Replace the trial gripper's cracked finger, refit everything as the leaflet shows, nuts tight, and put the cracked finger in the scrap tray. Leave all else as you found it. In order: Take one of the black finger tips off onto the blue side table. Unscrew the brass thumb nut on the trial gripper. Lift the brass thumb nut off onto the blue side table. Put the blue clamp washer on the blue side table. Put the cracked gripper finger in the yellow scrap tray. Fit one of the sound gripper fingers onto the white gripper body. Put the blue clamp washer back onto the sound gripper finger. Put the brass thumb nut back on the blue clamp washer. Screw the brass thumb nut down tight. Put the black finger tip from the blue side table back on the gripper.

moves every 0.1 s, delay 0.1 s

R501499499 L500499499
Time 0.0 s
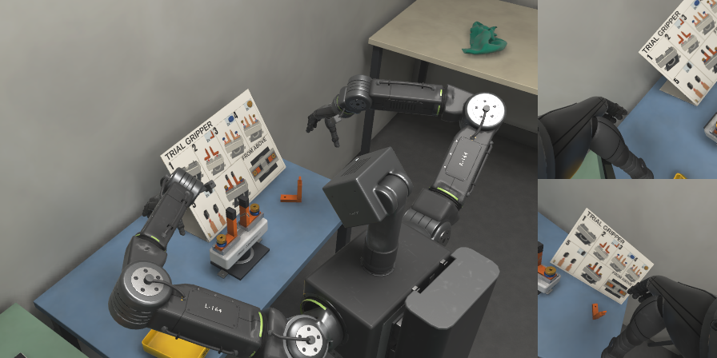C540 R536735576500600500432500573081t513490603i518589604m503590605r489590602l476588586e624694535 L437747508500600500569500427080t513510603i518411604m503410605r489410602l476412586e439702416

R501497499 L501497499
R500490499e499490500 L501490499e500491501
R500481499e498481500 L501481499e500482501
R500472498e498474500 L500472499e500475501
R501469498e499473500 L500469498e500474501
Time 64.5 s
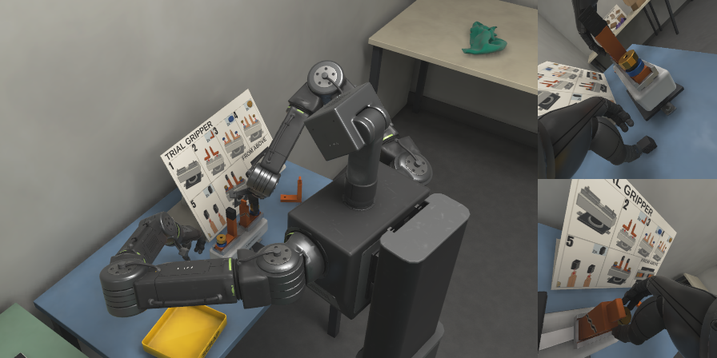C540 R488779555500600500487500599031t513517604i520561605m505561605r492534554l482533549e538691572 L445799528500600500440500420028t512481604i520440605m506441605r492466555l482467549e425728442

Rt500505500i499496500m500496500e498497497
Rt500505500
R502499500500499500500t500502500i500498500m500498500e497492493
R502499500500496500500t501512497i500496499m500496499r500500499l500500499e499491494
R501499500500478500500t503530488i499487496m499488495r500500498l500500498e509489500
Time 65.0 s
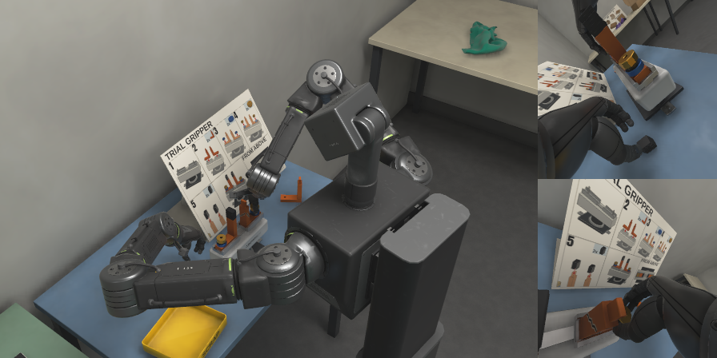C540 R488779554500600500486500599024t513520605i520557605m505557605r492534555l483533550e537690570 L445799528500600501440500420028t512481604i520440605m506441605r492466555l482467549e425728442

R501500501500456500500t505540479i498481493m499483492r500500497
R501499501500440500500t505540477i497481492m499483491l500500498e544502529
R502499501500434500500t505541476i497480492m500482491r500500498l500500498e560521542
R502499501500432500500t504536481i498483493m501484493r500500498e570536545
R502499502500432501500t502529487i499486495m502488495r499500498l501500498e570542538
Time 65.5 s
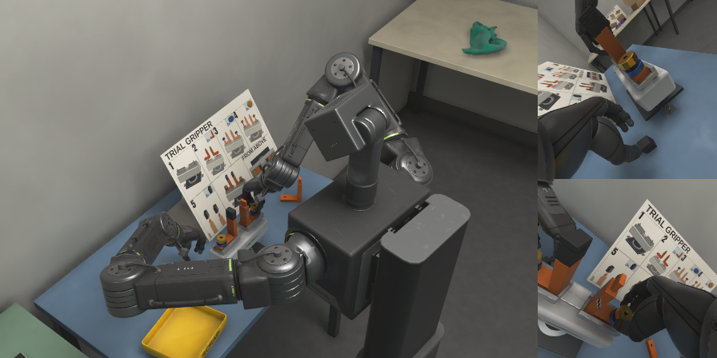C540 R489779554501600500424501565017t514525604i520555604m504554603r492534552l482533547e549689577 L445799528500600501440501420028t512481604i520440605m506441605r492466555l482467549e426728442

R501500501500434501500t500522492i497490497m501492497r499500498e556532525
R502500500499437501500t499515496i497494499m500495499r500500498l500500498e530506508
R501499500499452502500t498510497i498495499m500496499r500501498
R500499501499473503500t498506498i499496499m500497499r500501498l500500498
Rt499504499i499497499m500497499l500501499
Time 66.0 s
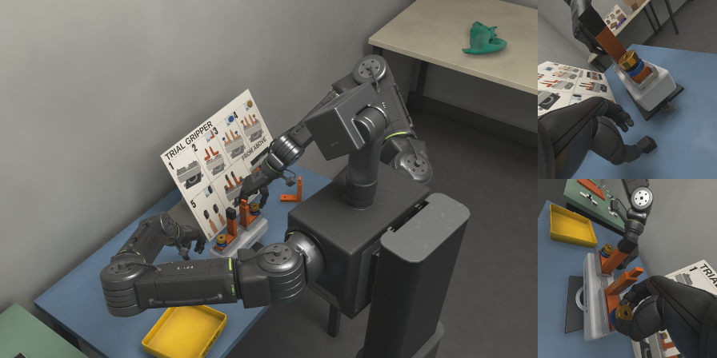C540 R489779554501600500402501480019t513524604i520556605m505556605r492534549l482533544e569697586 L445799528500600501440500420028t512481604i520440605m506441605r492466555l482467549e425728442

Ri499496499r500501499
Rt500511498i498493499m500495499r500501500
Rt500517495i498490498m500492498
R501500500500501500500t500508498i499496499m500496499
R501500500500503500500t500499500i500501500m500501500r500499500
R501500499500518499500t500498500i500502500m500502500e507524508
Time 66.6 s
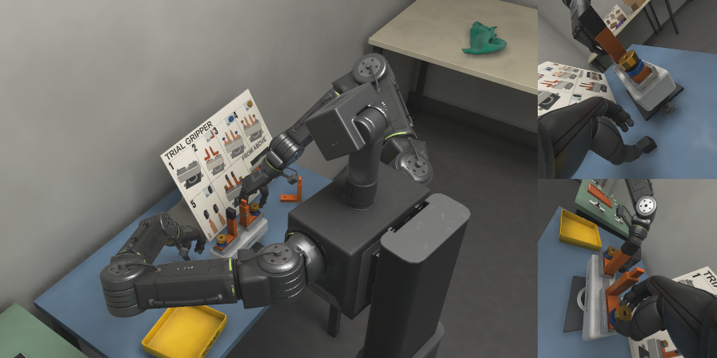C540 R489779554500600500403500476019t513524604i520556605m505555605r492535548l482534544e569695585 L445799528500600501440500420028t512481604i520440605m506441605r492466555l482467549e426728442

R501501500500539499500t500498500i500502500m500502500
R501500500501557500500t500498500i500502500m500502500
R500498501501565502500t500497500i500502500m500502500e472523499
R499497499501568502500i500502500e454503491
R499498498501568502500e436480477
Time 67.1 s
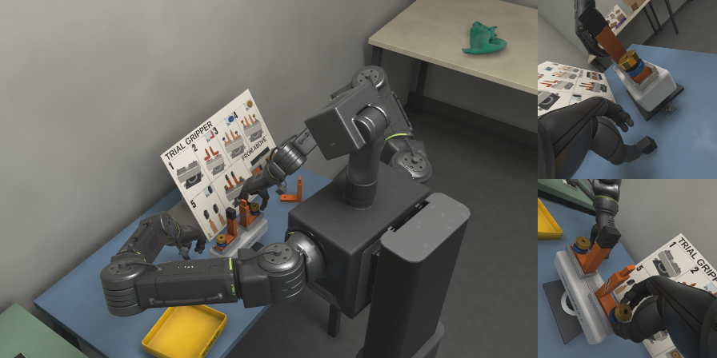C540 R489780555502600499406502534026t513520604i520560606m505559605r492534548l482534544e568707588 L445799529500600500440500420028t512481604i520440605m506441605r492466555l482467549e426728442

R500498498502568501500t500498500r500500503l500499503e429462464
R500498500502567500500m500501500e429453451
R501498500502553500500r500501504e447462456
R501497500502531500500r500500504l500500501
Rr500500504l500500501
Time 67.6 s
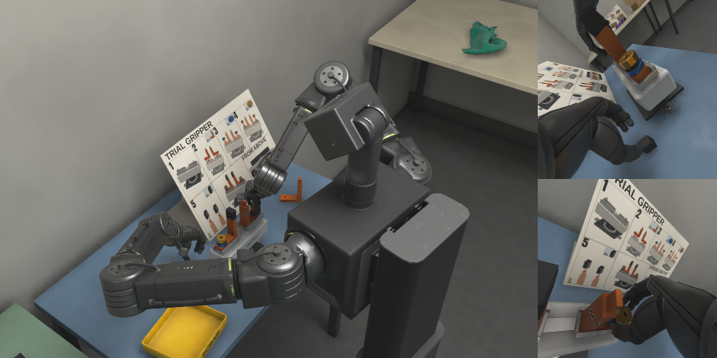C540 R488779554499600499477501597030t513518604i520561605m505561605r492534551l482533546e540693574 L445799528500600501440501420028t512481604i520440605m506441605r492466555l482467549e425728442

R502499501r500499503l500500501
Rl500500501
Ri500499500l501500503
Rt500505500i500494500m500496500e498498497
hold
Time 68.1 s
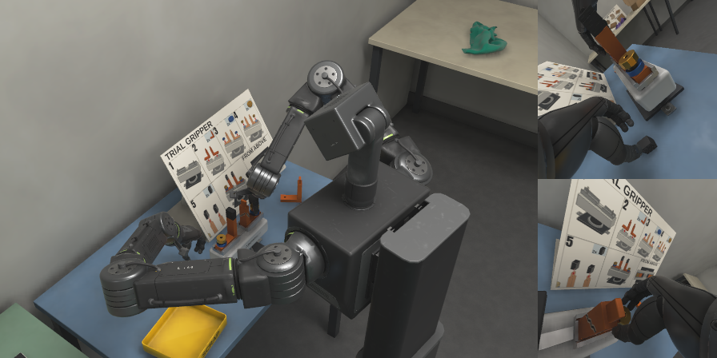C540 R488779554500600500487500599030t513518604i520561605m505561605r492533555l482533548e537691572 L445799528500600500440500420028t512481604i520440605m506441605r492466555l482467549e426728442

R501500500500499500500m500496500e497492494
Rt500507498i499497499m500498499e497491493
R501499500500484500500t501520493i498491497m500493497r500500498l500500498
R501499501500462500500t502524491i498489496m500491496
R502499501500444500500t502526490i498488496m500490496r500500497
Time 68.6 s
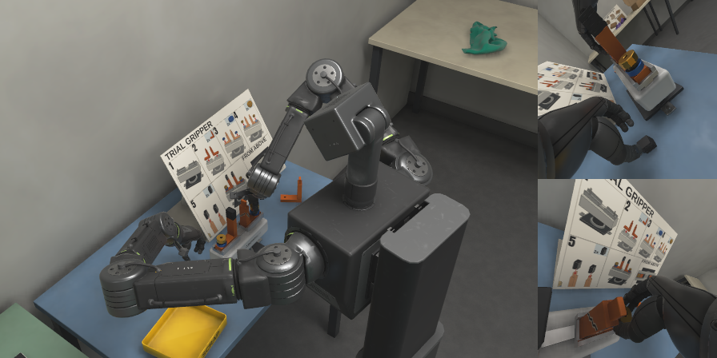C540 R488779554500600500482500598020t513522604i520555605m505556604r492533555l482533550e537688570 L445799528500600501440501420028t512481604i520440605m506441605r492466555l482467549e426728442

R502499501500435500500t503529488i498486495m500488495l501500498e555513537
R502499500500432500500t503531486r500500498e567531544
R502499501500432500500t502528488i499487495m499490495r500500498l500500498e570541541
R503499501500434501500t501523491i499489496m499492497r500500498l500500498e563537530
R503500501499436501500t500519494i499492498m500494498r500500498e541516514
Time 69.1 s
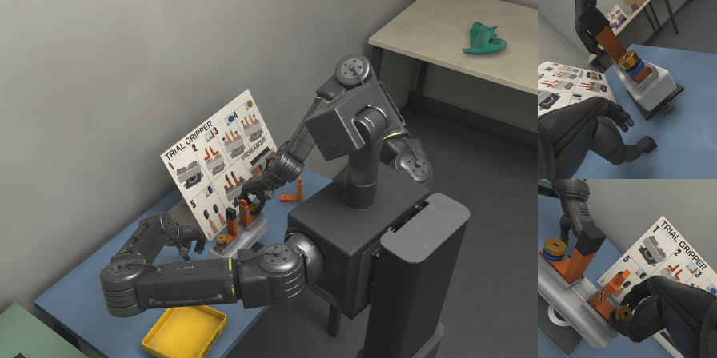C540 R488779554502600500410502544018t514524604i519554605m505555604r492533552l483533547e560695583 L445799529500600501440500420028t512481604i520440605m506441605r492466555l482467549e425728442

R501499501499446502500t498513496i499493498m500495498r500500498l500500498
R500498501499467503500t498511496i499491497r500501498
Rt499510497i499491498l500501498
R500499501500496501500t499514496i499491498m500493498r499501499
Rt501523491i498487496m500489496r499501499
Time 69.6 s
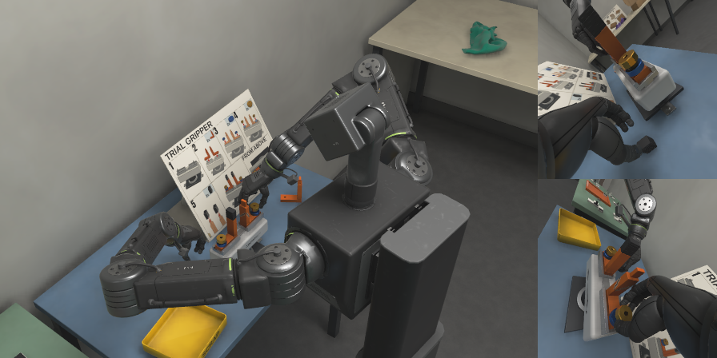C540 R489779554500600500403500477020t514524604i520555605m505556604r492534549l482533544e569696586 L445799528500600501440500420028t512481604i520440605m506441605r492466555l482467549e425728442

Rl500501500
Rt500523491i498486495m500488496r500501499
R500499501500501500500t500514496i499491498m500493498
R500499501500503500500t500502500i500499500m500499500r500499500
R501500500500512500500t500499500i500501500m500501500l500499500e507519507
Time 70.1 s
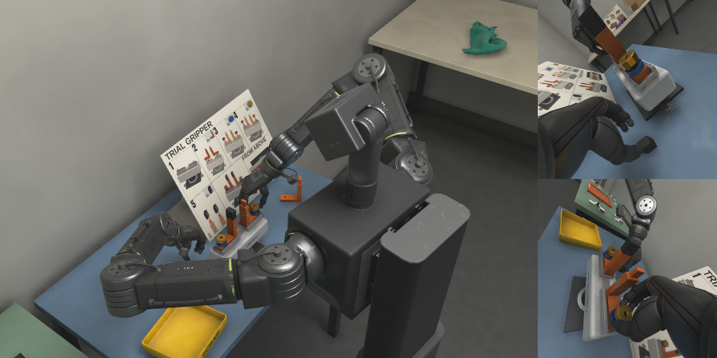C540 R489779554500600500403500477019t514524604i520555605m505556604r492535547l482535543e569695585 L445799528500600501440500420028t512481604i520440605m506441605r492466555l482467549e426728442

R502500500501532499500t500499500i500502500m500502500
R502500500501551500500t500499500i500502500m500502500
R500499501501563502500t500498500i500503500m500502500
R499498500501567503500t500497500r500501500e458511493
R499498499501568502500e440486481
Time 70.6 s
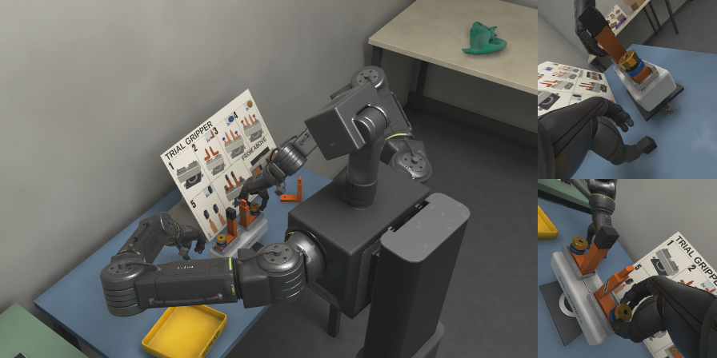C540 R489779555501600499407502538026t514521604i521559605m505559605r492534548l482534543e569706588 L445799529500600500440500420028t512481604i520440605m506441605r492466555l482467549e426728442

R500498498501568501500t500498500i499501500m500499500r500500501l501500501e430464467
R500498499501568500500t499498500m500501500r500500503l500500503e429456455
R501498500502559499500r500499503l500499503e441457453
R501497500502538499500i500501500r500499506l500499505
hold
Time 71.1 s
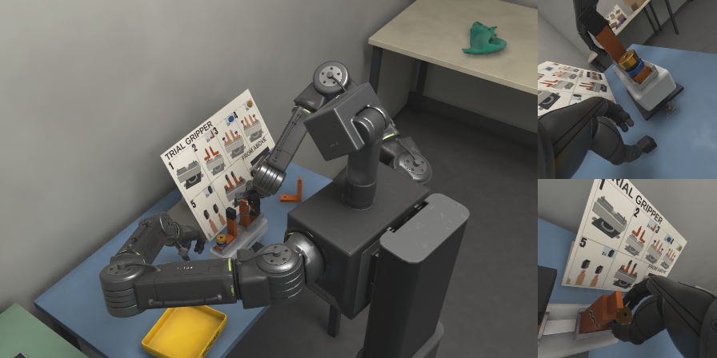C540 R488779554499600499479501598030t513518604i520560605m505561605r492534551l482533546e542694576 L445799528500600501440501420028t512481604i520440605m506441605r492466555l482467549e425728442

R502499501501505500500r500501503
Rr500500501l501500501
Rr500500501
Rl500500501
Rt499504500i500495500m500496500e499497498
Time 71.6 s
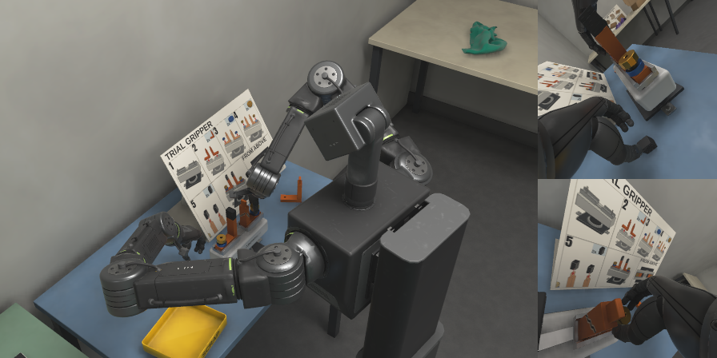C540 R489779554500600500488500599030t513518604i520561605m505561605r492533555l482533550e538692572 L445799528500600501440500420028t512481604i520440605m506441605r492466555l482467549e425728442

hold
R501500500500499500500t500504500m500496500e497492494
R501500500500498500500t501509498i500496499m500497499r500500499l500500499e497491493
R501499500500490500500t503527490i498488496m500490496r500500498l501500498e502489496
R501499500500469500500t504536483i498483493m499485493r500500497
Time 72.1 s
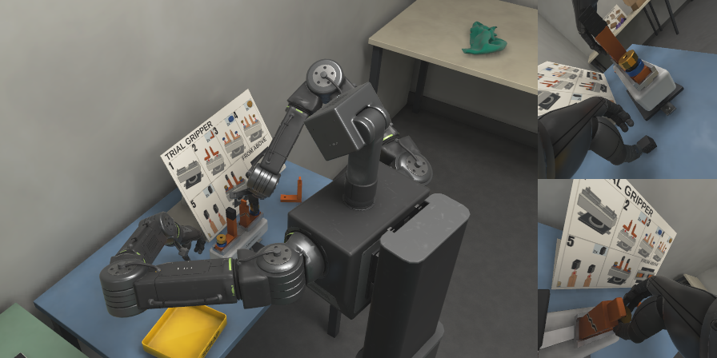C540 R488779554500600500486500599021t513522604i520556605m505556604r492533555l482533550e537689570 L445799528500600501440501420028t512481604i520440605m506441605r492466555l482467549e425728442

R501499501500449500500t505536482i498482493m499485493l501500498
R502499501500436500500t505537480i498481492m500485493r500500498l501500498e551509534
R502499501500433500500t504535482i497483494m501487494r500500498e565527544
R502499501500432500500t503530486i497487495m501489495r500500498l500500498e571539543
R501499501500433501500t502522491i497491497m500492497r500500498l500500498e565540533
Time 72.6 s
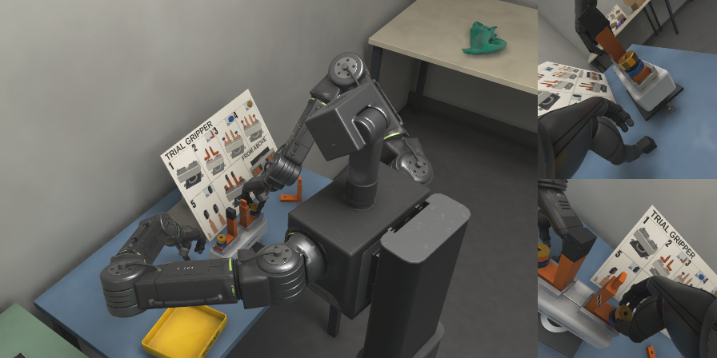C540 R489779554501600500419501558017t513524604i521554605m505555604r492533552l483533547e552690579 L445799528500600501440500420028t512481604i520440605m506441605r492466555l482467549e426728442

R502500501500435501500t500514495i498494498m500496498r500500498e548525519
R501500500499441501500t499508498i498496499m500499500r500500498l500500498
R500499501499460502500t498503499i499497499m500499500r500501498
Rt499505499i498493499m500495499l500501499
Rt501516495i498490497m500491497
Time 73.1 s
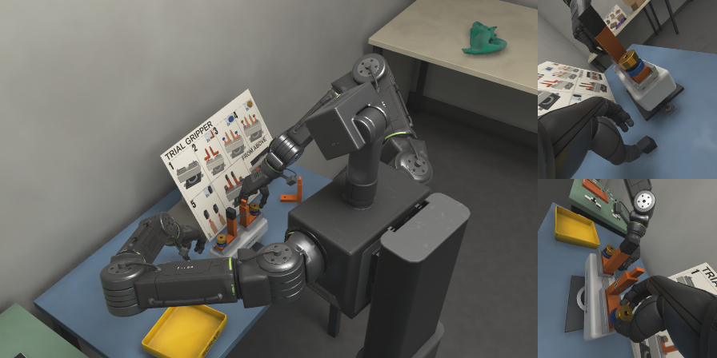C540 R489779554501600500402501478020t513523604i520556605m505557604r492534549l482533544e569695586 L445799528500600501440500420028t512481604i520440605m506441605r492466555l482467549e425728442

R501499501500499501500t502528488i498485495m500487495r499501499l500501500
Rt502530486i498484494m500487494
Rt502531486i497482494m500486494l500501499
R500499500t501522492i498487496m500489496
R500499500500502500500t500508498i499495499m500496499l501500500e502506502
R501499499500507500500t500499500i500501500m499500500l500499501e506515505
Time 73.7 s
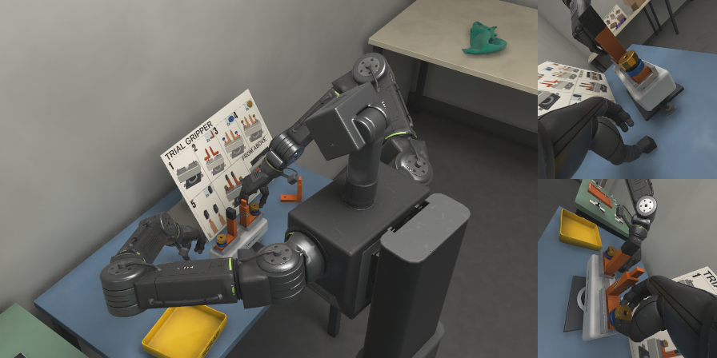C540 R489779554500600500403500476018t514524604i520555605m505555604r491535548l482535543e569695585 L445799528500600501440500420028t512481604i520440605m506441605r492466555l482467549e426728442

R502500499500526499500t500499500i500502500m500501500
R501500500500546500500t500499500i500502500m500502500
R500499501501561501500t500498500i500502500m500502500
R500498501501567502500m500501499e465518497
R500498499501568502500m500501499e445495485
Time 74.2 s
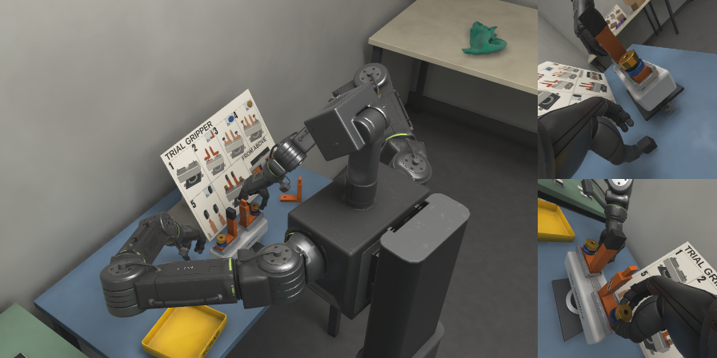C540 R489779554502600499402502522024t514522604i521559605m505558605r491535548l481534544e569705588 L445799529500600500440500420028t512481604i520440605m506441605r492466555l482467549e425729442

R500499498501568501500t500499500r500500501e432472472
R500499498502567500500t500498500i500501500m500501501r501499502l501500501e427458458
R500498499502564500500e434455451
R501498500502545500500i499501500l501499503e456468461
Rt500499500i499501500m500501500r500500502l500499503
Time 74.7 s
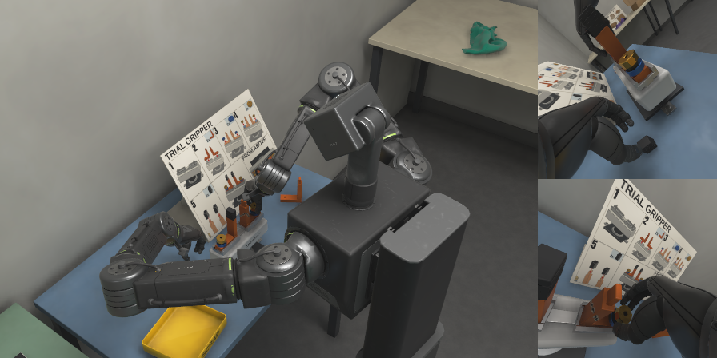C540 R488779554500600499468501595028t513519604i521560605m505560605r492534549l482534545e543695577 L445799528500600500440500420028t512481604i520440605m506441605r492466555l482467549e425728442

Rt499499500m500501500r499501504
Rl500500502
Rr500500503l500500502
Rt500502500i500497500m500498500r500499503l500500502
Rt500504500i500495500m500496500e498498497
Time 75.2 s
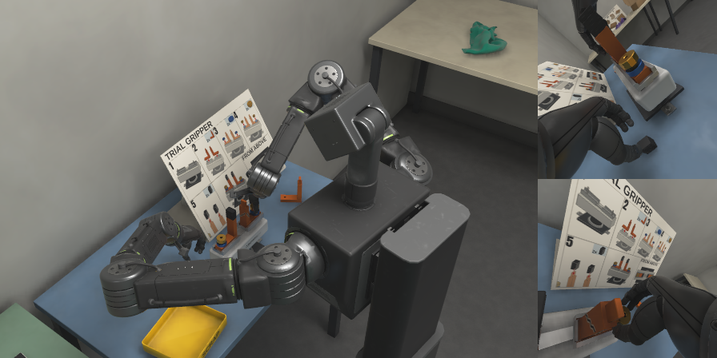C540 R489779555500600500487500599030t513518604i520561605m505561605r491534553l482533548e538691571 L445799528500600500440500420028t512481604i520440605m506441605r492466555l482467549e425728442

Rm500496500
Rt500499500i500500499m500501500e497492494
R501499500500495500500t501513497i499495498m500495498r500500499
R501499500500476500500t503530488i498486495m500487494r500500497l501501498e510488501
R501500501500454500500t503528489i499487496m500488495
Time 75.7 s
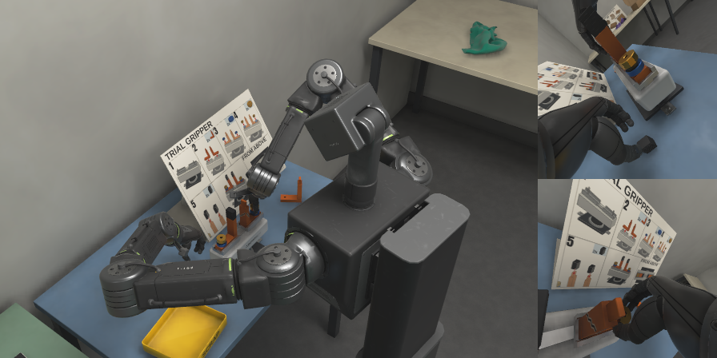C540 R488779554500600500485500599023t513521604i520556604m505557605r491533555l482533550e537689570 L445799528500600501440501420028t512481604i520440605m506441605r492466555l482467549e425728442

R502499501500439500500t503529488i499487496m499489496e545503529
R502499500500434500500t504533484i498485495m499487494r500500498l500500498e560524542
R502500501500433500500t504534483m499486494r500500498e570538545
R502499501500436501500t503534483i497481493m500483493r500500498l500500498e567541536
R501496502500455502500t502533485i498482494m500484494r500500498l501501498e548530522
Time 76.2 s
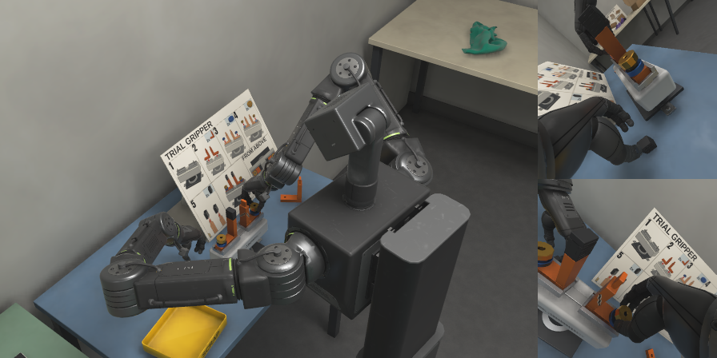C540 R489779554502600500417501555018t514524603i519555604m505555604r492533552l482534547e556693581 L445799528500600501440500420028t512481604i520440605m506441605r492466555l482467549e426728442

R501494501500477502500t501528488i498484495m500486495r500500498e527517511
Rt500522492i499488496m499489496r500501498l500501498
Rt498516495i499491497m499493497r500501498
R501495501t498512497i499493498m499495498l500500498
Rt498509498i499495499m499496499r500501499l500500499
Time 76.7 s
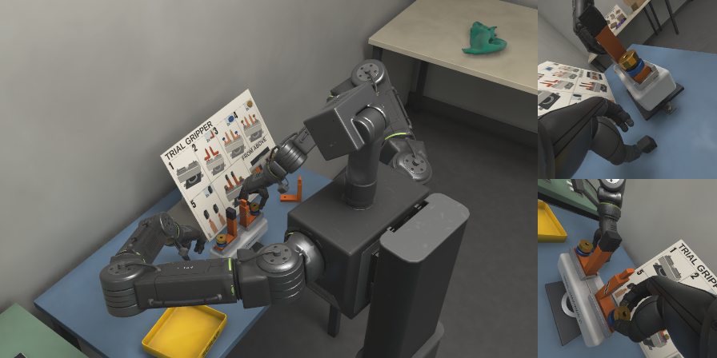C540 R489779554500600500402500519019t514523604i520555605m506555605r492534549l482535544e569701587 L445799528500600501440500420028t512481604i520440605m506441605r492466555l482467549e425728442

Rt498507498i499496499m499497499
R501497500t497505498i499497499m500498499r500501500
Rt497504499i499497499m500498499r500501501l500500501
Rt498502500i500498500m500499500r500500501
R501498500500501500500t500501500i500499500
R501499500500502500500t501500500i500501500m500501500r500499499l500500499
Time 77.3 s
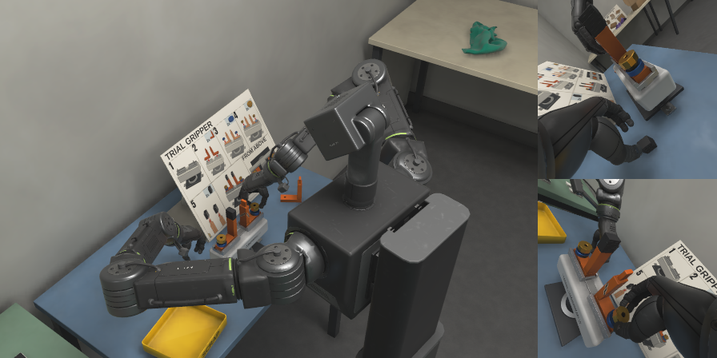C540 R488778554500600500402500519022t513521604i520556605m505556605r492536548l482535544e569700587 L445799528500600501440500420028t512481604i520440605m506441605r492466555l482467549e425728442

R501502500500503500500t501500500i500501500m500501500r500500499l500500499
R501505500500506500500t501499500i500502500m500502500
R501505500500524500500t501498500i500503500m500503500
R501503499500545500500t500496500i500504500m500504500e469511496
R501500498500560500500t500497500r500500501l500500501e449496485
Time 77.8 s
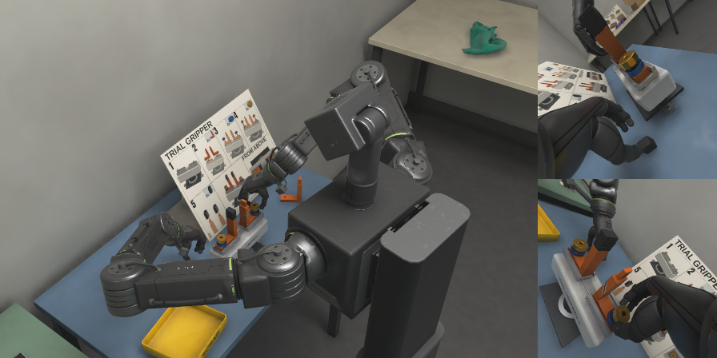C540 R489779555500600500404500530026t514520605i520558606m505558606r492535548l481535543e567702587 L445799528500600500440500420028t512481604i520440605m506441605r492466555l482467549e425728442

R500499498501565500500r500500503e434475470
R500499498501566500500t499500500r500499503l501499504e430460456
R501498499502562500500r500498503l501499503e437458449
R501498500502544500500r500498503l501498503e458470460
R502498500502523500500l500499503
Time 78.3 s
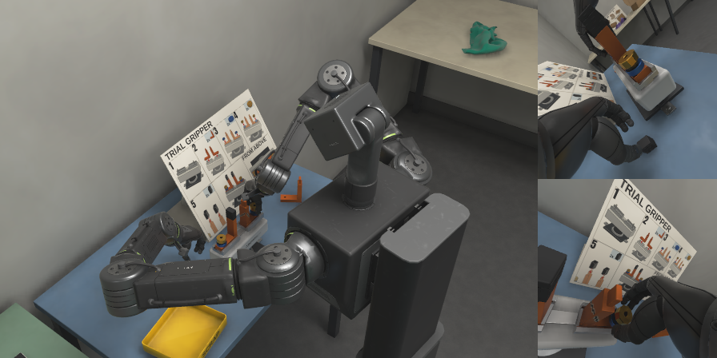C540 R488779554500600499468501595031t513517605i520561606m505561606r492534551l482534546e542693575 L445799528500600500440500420028t512481604i520440605m506441605r492466555l482467549e425728442

Rr500500502l500499502
hold
Rr500500501l500500501
Rt500504500i500496500m500497500r500501502l500500502
Rt500507499i499496499m500497499l500500501e499497498
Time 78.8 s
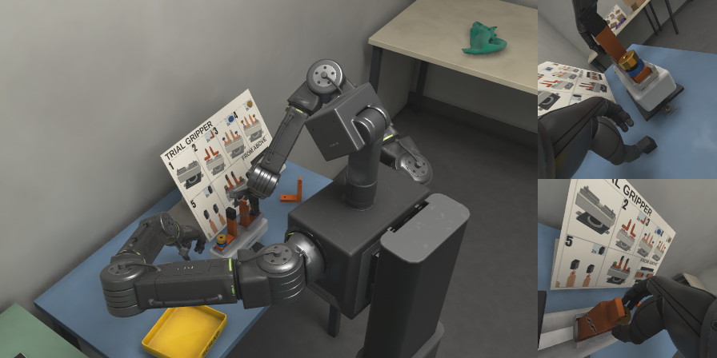C540 R489779554500600500488500599031t513517605i520561606m505561606r492533554l482532549e537689570 L445799528500600500440500420028t512481604i520440605m506441605r492466555l482467549e425729442

R501499500500499500500t502525493i498487497m500488496r500501499l500501499
Rt500500499i500497500m500496500r500500501l501500500e499495497
R501499501500495500500t502521493i499491498m500492497r500500499l501500499
R501499501500476500500t505539479i498481492m499484492r500500498l500500498
R501499501500455500500t507546471i497477489m499480489l500500498e527492515
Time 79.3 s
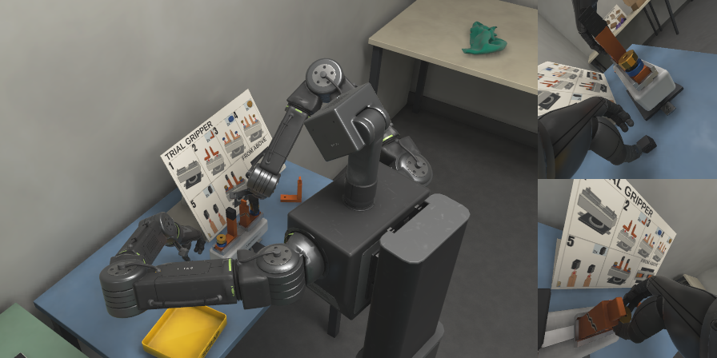C540 R488779554500600500485500599021t513522604i520555605m505555605r492534555l482533549e536687569 L445799528500600501440501420028t512481604i520440605m506441605r492466555l482467549e425728442

R502499501499439500500t505541476i497481492m499483492r500500498l501500498e546503530
R502499500499434500500t504537481i498483494m501485494r500500498l501501498e561522543
R502499501500432501500t500531486i500485495m503489496r500500498e571539547
R502499501500436501500t498523491i499488496m501491496r500500498l500500498e566541537
R502497501500455502500t497517495i498492498m500493497r499500498l500500498
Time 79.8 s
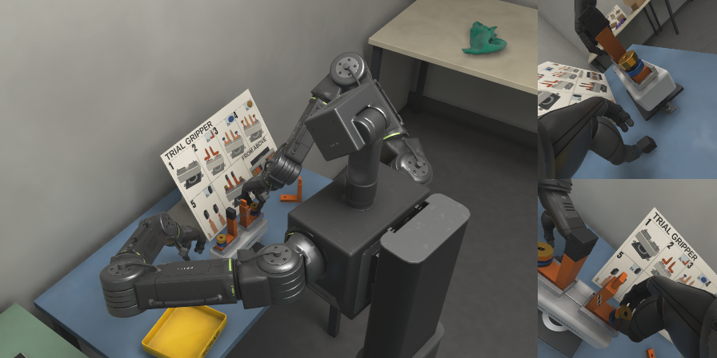C540 R488779554501600499417502555018t515524604i521554605m505555605r492534551l483534546e556692581 L445799528500600501440500420028t512481604i520440605m506441605r492466555l482467549e425728442

R501494501500477502500t498512497i498494499m500495498r499500498
Rt498508498i499496499m500496499r500500498l500501498
Rt499506498i499497499m500497499r500501498
R501498500t501505499i500498499m500498499r500501499
Rt501504499r500501500l500500501
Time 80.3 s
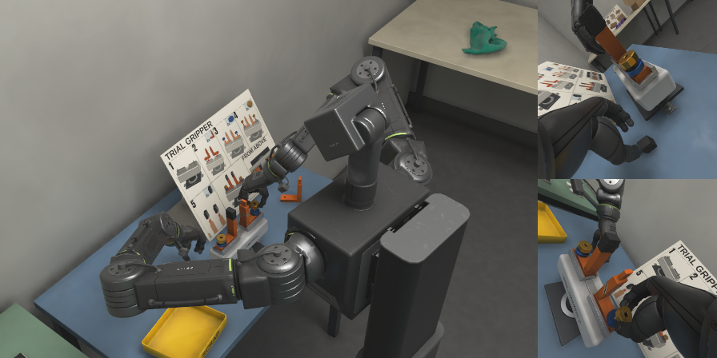C540 R489778554500600500402500518020t511523604i520555605m506557605r492534548l482534543e568698586 L445799528500600501440500420028t512481604i520440605m506441605r492466555l482467549e425729442

Rt502509498i500496499m499495498r500501501
Rt502515496i499493499m499493498
Rt503523492i498489497m499489496r500501500
R501498500t503524491i498488496m500488495r500501499l500501499
R501490500500501500500t502521493i498489496m500489496
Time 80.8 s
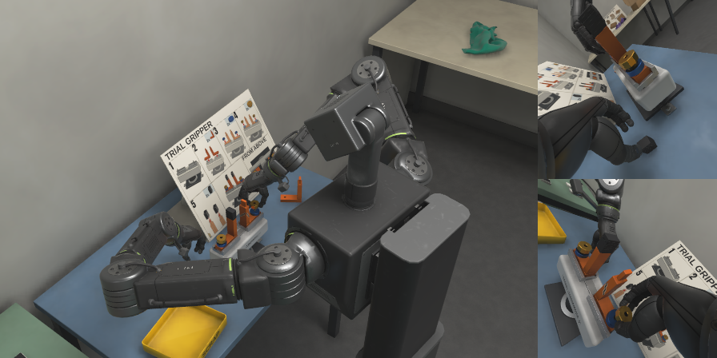C540 R489777554500600500402500519019t512524604i520555605m505556605r492535549l482534544e568697586 L445799528500600501440500420028t512481604i520440605m506441605r492466555l482467549e425729442

R501482500t502517495i499491497m500491497r499500499
R502479500500502500500t502514496i499494498m500493498
R504483501500502500500t502511498i499496499m500495499r500500499
R509494505500503500500t502508498i499497499m500496499
R513507510500503500500t501506499i499497499m500497499e516515507
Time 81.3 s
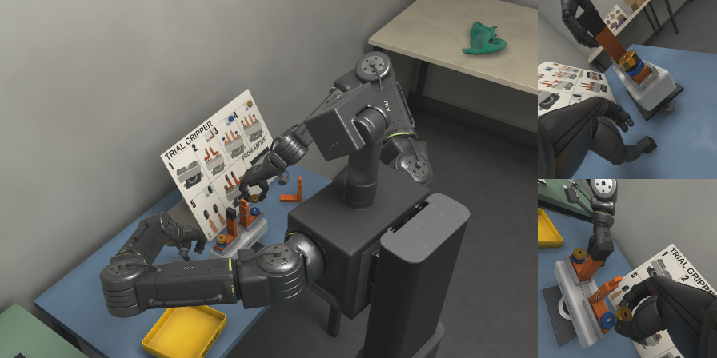C540 R489771555500600500402500521020t512523604i520555605m506556605r491536548l482535543e570693585 L445799528500600501440500420028t512481604i520440605m506441605r492466555l482467549e425729442

R521522517500504500500t501504499i499498500r500500501l500499501e525533512
R526535521500505500500t500503499m500498499r500499502l501499502e532547514
R527547521500507500500r500499503
R523556517501508500500t500503499i500498499r500499503l501499502
R514561510501508500500t500505499i500498499l500499502
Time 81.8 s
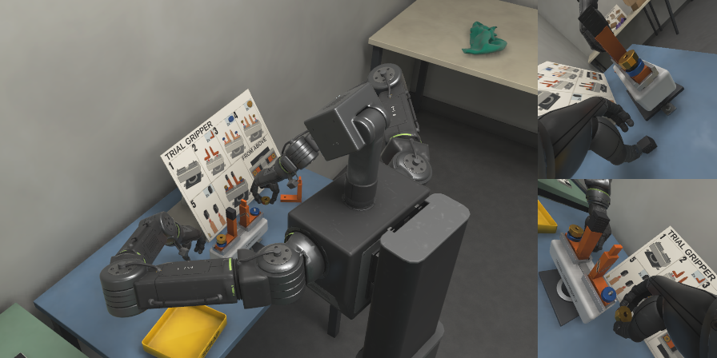C540 R498782562500600499404500527021t513522604i519555606m505556605r492535549l482534545e581707589 L445799529500600500440500420028t512481604i520440605m506441605r492466555l482467549e425729442

R507561505501507500500t501510498i500496499m500496499l500500501
R502553501500506500500t501515496i499493498m500493497r500501499l500501499e488537500
R501542499t502520494i499490497m499490496r500500498e489528499
R501530498500503501500t501517495i499491498m499491497r500500498l500500498e491521498
R501521499t501515496i499493498r500500498l500500498
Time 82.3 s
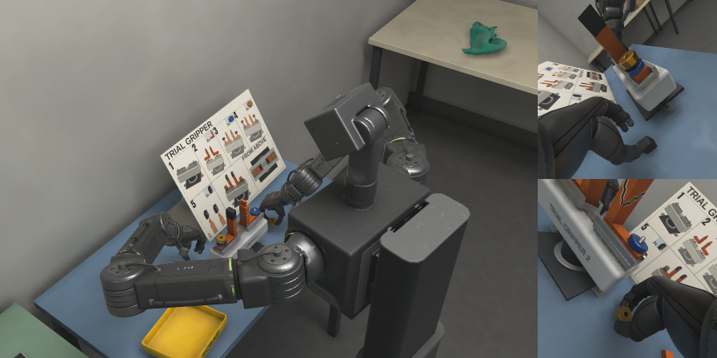C540 R501807565500600500407501537019t513523604i520555605m505556605r492535550l482534545e580725590 L445799529500600500440500420028t512481604i520440605m506441605r492466555l482467549e425729442

R501512499t501513496i499494498m500493498
R500505499500500500500t501510497i499496498m500495498r500501498l500501499
Rt500507498i499497499m500496498
Rt500506499i499498500m500497499r500501500
Rt501510498i499496499m500496499
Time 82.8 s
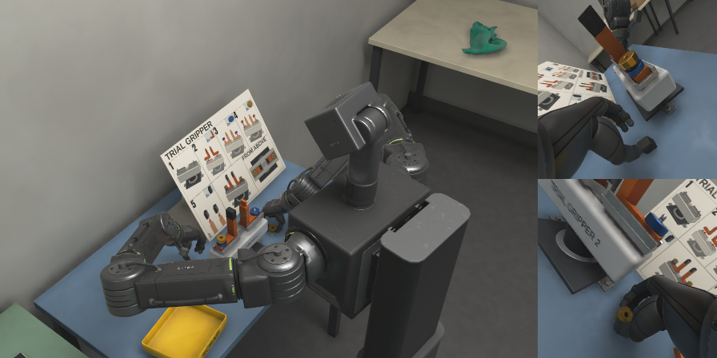C540 R501812564500600500408500538020t513522604i520554605m505556604r492536547l482535543e578729589 L445799528500600500440500420028t512481604i520440605m506441605r492466555l482467549e426728442

Rt501510498
Rt500503499i500499499m500499499
Rt500499500i500501500m500501500r500500499
Rt500498500i500502500
Rt500498500i500502500m500502500
Rt500498500i500503500m500503500
Rt500496500i500504500m500504500
Ri500504500r500500501l500500501
Ri500503500m500502500r500499503l500500503
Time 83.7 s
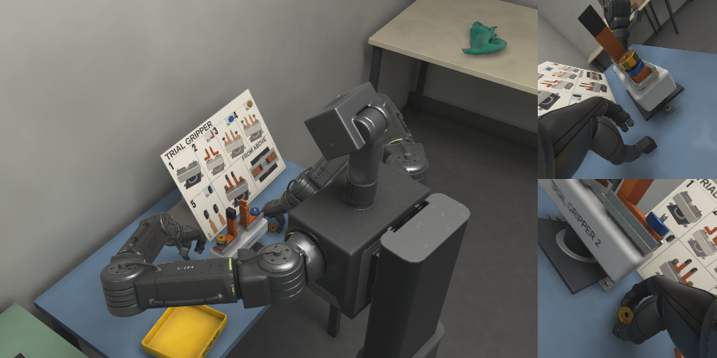C540 R501812564500600500408500538029t512518604i519559605m505560605r492536547l482535543e578729589 L445799528500600500440500420028t512481604i520440605m506441605r492466555l482467549e425728442

Ri500502501m500502501l500499503
R501498500r500498505l501498505
R501491500r499500503l501498503
R501482500r499500503
R501471499r500500502l500500502
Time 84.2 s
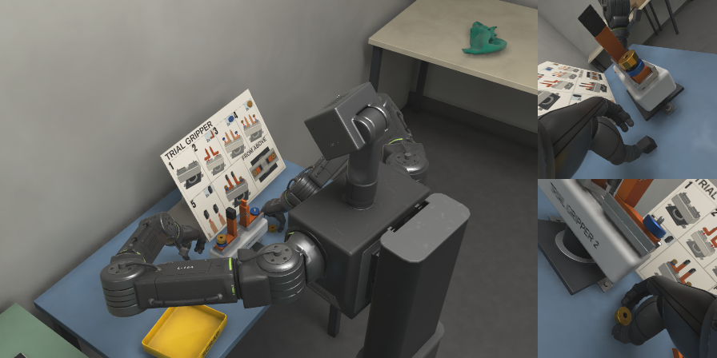C540 R501811565500600500408500538033t512516604i519562606m505562605r492534553l482533548e579728589 L445799528500600500440500420028t512481604i520440605m506441605r492466555l482467549e425728442

R500463499500501500500r500499503e504474502
R500453499500502500500r500500502
R500446499500503500500r500500501
R496445495500503500500
R491448491500503500500
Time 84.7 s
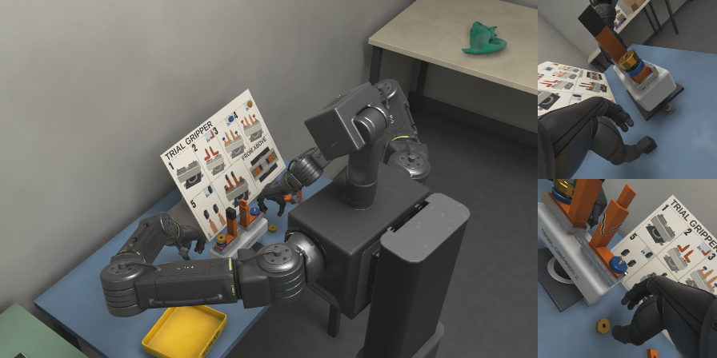C540 R501792565500600500409500541033t512516604i519562606m505562606r492534555l482533550e582718590 L445799528500600500440500420028t512481604i520440605m506441605r492466555l482467549e426728442

R483455484e479471496
R477462479500502499500
R476471478500502499500
R478479480500502500500
R485491486
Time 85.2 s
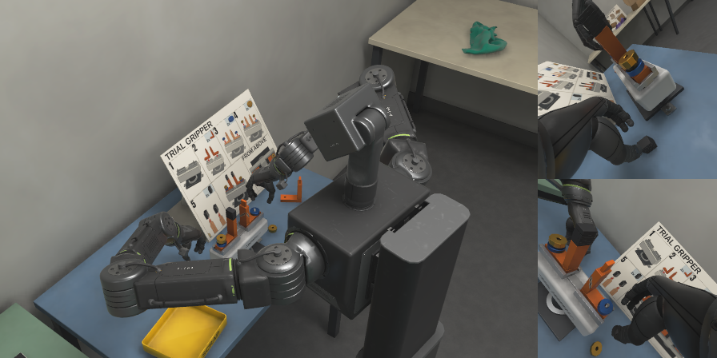C540 R492775557500600500410500544033t512516604i519562606m505562606r492534555l482533550e574706589 L445799528500600500440500420028t512481604i520440605m506441605r492466555l482467549e425729442

R491501491500501501500
R496513495500501500500
R499522498500501500500
R500525500500501500500
R501522500e494513501
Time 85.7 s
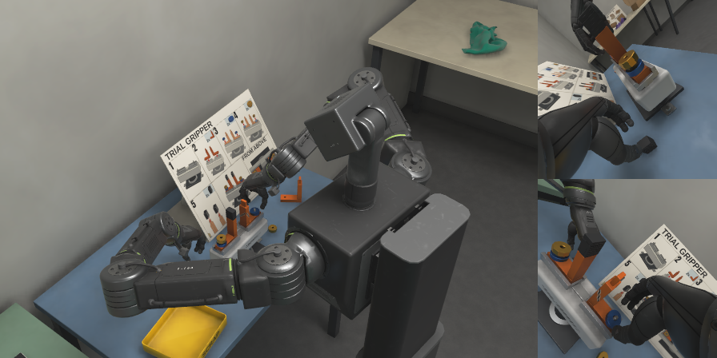C540 R489778554500600500411500545033t512516604i519562606m505562606r492534555l482533550e566707588 L445799528500600501440500420028t512481604i520440605m506441605r492466555l482467549e425729442

R501514499
hold
hold
hold
Rt500503500i501496500m500497500
Rt500505500i501495500m500495500
